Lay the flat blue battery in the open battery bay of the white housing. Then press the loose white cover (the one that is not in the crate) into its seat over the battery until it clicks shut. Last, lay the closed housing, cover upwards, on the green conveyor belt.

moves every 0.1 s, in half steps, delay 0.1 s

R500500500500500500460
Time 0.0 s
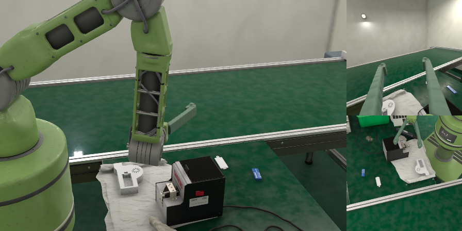C527 R498651563514513598599497487140e484544482

R506504500500498500460
R514510502498494500460
R530522505494488500500
R546536506490484500500
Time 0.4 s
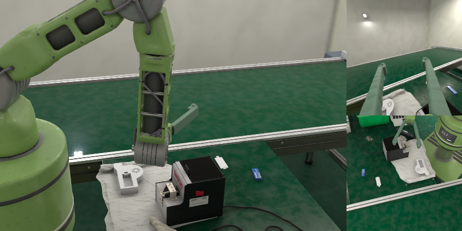C527 R500653563510514598599497490140e485545483

R560548508484480501460
R570556510478478501460
R576560511474478501460
R578562511472482501460
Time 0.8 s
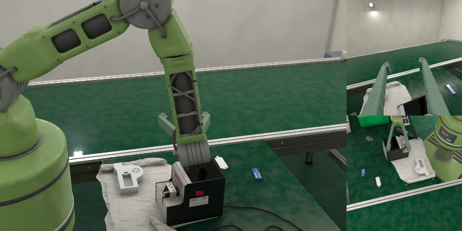C527 R514664565493527596600498508110e488550487

R580562509468486501460
R580560509466490499460
R580560511466494499460
R580562509466498499466
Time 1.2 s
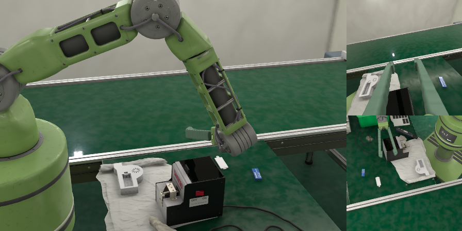C527 R531678567481548586598502520074e492557494

R582562509466500497500
R580562511466502495500
R580562511466508493500
R582562509468510491500
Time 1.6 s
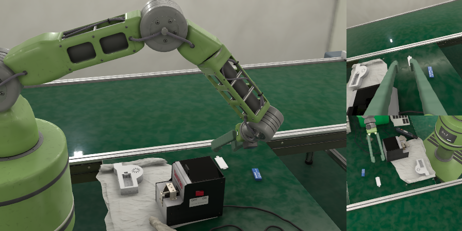C527 R549691569480568570598507521045e496568503

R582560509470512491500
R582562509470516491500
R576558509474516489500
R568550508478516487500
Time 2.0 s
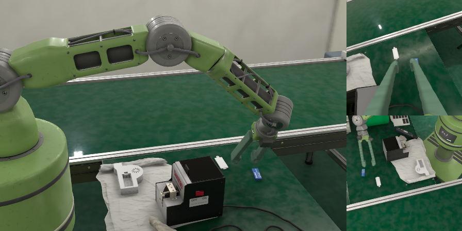C527 R567705571489583554599506511045e498580511

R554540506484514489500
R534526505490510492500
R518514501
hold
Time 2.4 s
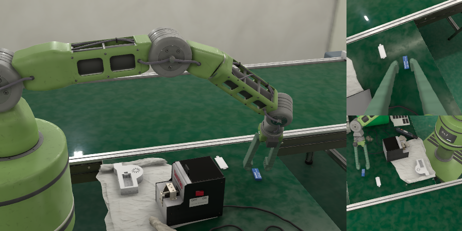C527 R578712572498589545600501502045e498589516

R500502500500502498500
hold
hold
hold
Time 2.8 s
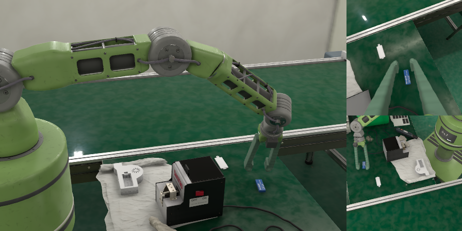C527 R578712572499589545600500501045e498589516

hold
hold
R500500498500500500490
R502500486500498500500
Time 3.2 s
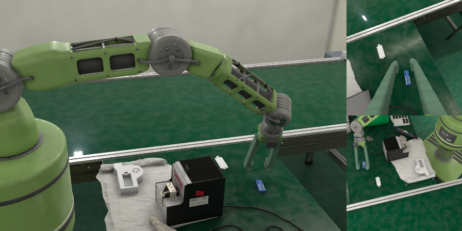C527 R578712572499589545600500501045e498589516

R503502468500496500500
R504504444500496500500
R506508432500494500500
R506516446
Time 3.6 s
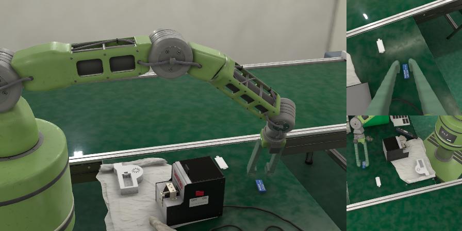C527 R579713563498589545600500504035e499588513

R503526468
R501530484500498500500
R502530492
R500530498
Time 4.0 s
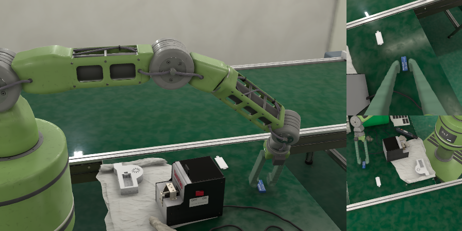C527 R579718556497589546600500506035e500593508

R500526500
R500514500
R500510500498500500490
R500510500498500500490
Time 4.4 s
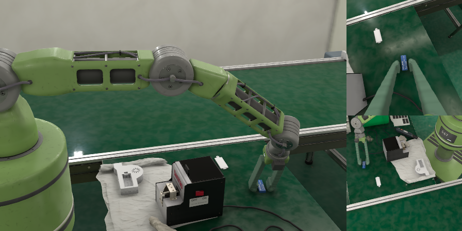C527 R579722556497589546600500506035e500598507

R500510500500500500490
hold
hold
R498510500500500500490
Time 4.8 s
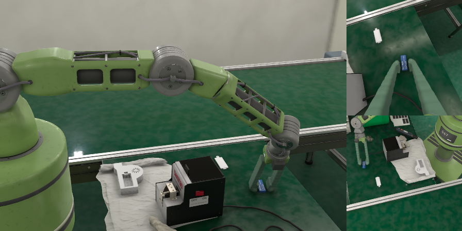C527 R579722556497589545600500506031e500598508

R498510500500500500490
R498510500500500500490
hold
hold
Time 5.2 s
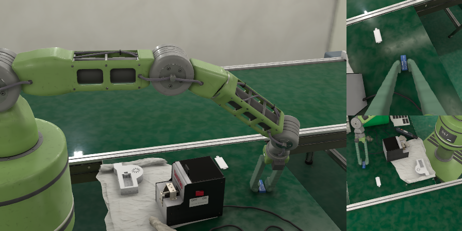C527 R579722556497589546600500506023e500597507

R500510500
hold
R500510500500500500492
hold
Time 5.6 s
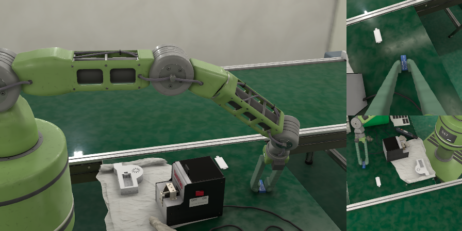C527 R579722556497589546600500506021e500598507

hold
R500494500500500500504
R498476502
R492440504
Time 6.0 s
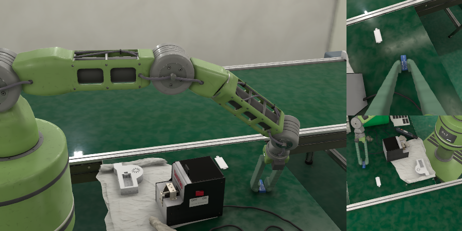C527 R579721556497589546600500506021e500597507

R482414509504502500500
R459414519510502500500
R433428526514504498500
R415442531514506496500
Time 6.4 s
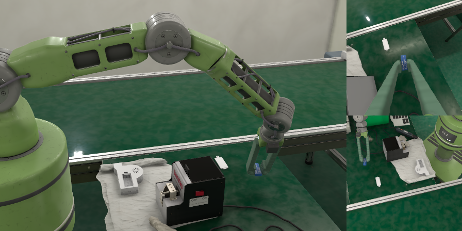C527 R573704559500587550600497504021e498577507

R405454529510504496500
R399466524504504496500
R394474516498504496500
R390482510494502496500
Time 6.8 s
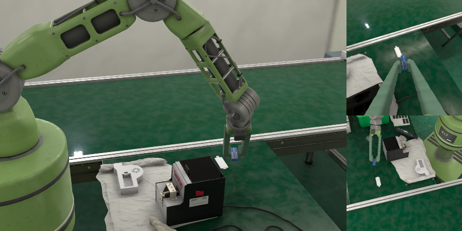C527 R552694565508583555600491498021e488552509

R390490504490500498500
R390498496488498500500
R390504492486496500500
R391510486484494503500
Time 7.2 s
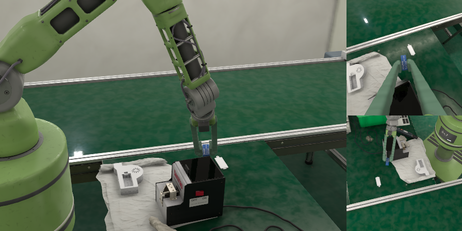C527 R528692565512587548599488499021e477536514

R391514482484494505500
R391518480484494507500
R393520478484494507500
R393522476484490509500
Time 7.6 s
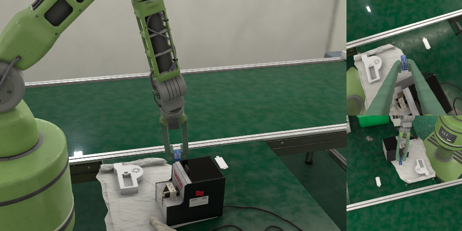C527 R504695561508592538599490504021e469528519

R393522474482488509500
R393522476482486507500
R395524476482486507500
R405528477482484507500
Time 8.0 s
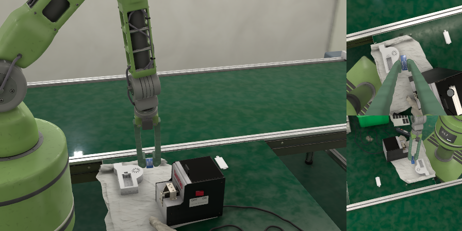C527 R481700556501597526599495514021e463526525

R419532481486486506500
R450536488490490504500
R480534495
R492522496
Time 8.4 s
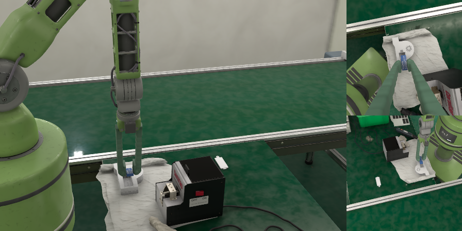C527 R467706553496599517597500522021e461528533

hold
hold
hold
hold
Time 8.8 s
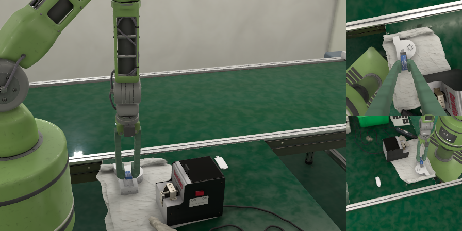C527 R466708553496598517597500523021e463531535

hold
R500508504500498500500
R500518508
R498522508500498500500
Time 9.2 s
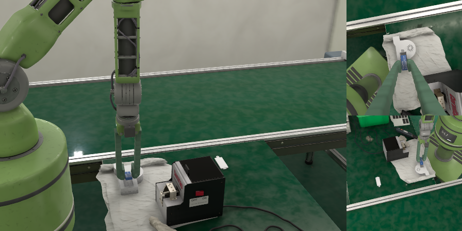C527 R466709553496598517597500523021e463531535

R498520506
R500518504
R498518504
R498514506
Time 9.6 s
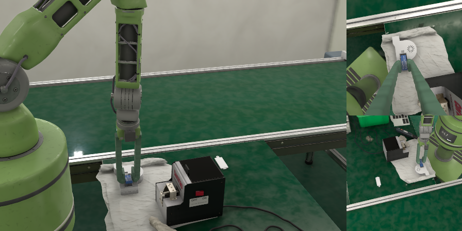C527 R466714555495598517597500524021e466536538

R498508508500500500510
R498504506500500500508
hold
hold
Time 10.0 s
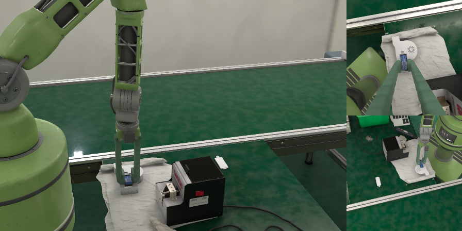C527 R465715556496599516597500524024e466537540

hold
R502504500500500500497
hold
hold
